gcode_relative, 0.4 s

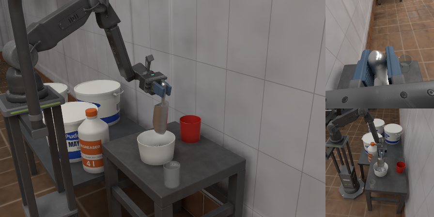R 459 -139 478, 6 -97 -24, -100 -7 2, 22. Camera -198 -1107 872, 52 77 -37, 83 -56 -3

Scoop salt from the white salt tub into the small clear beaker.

G91 G1 X-5.7 Y23.6 Z-62.5 A-10.0 B-2.9 C0.2 S1.2
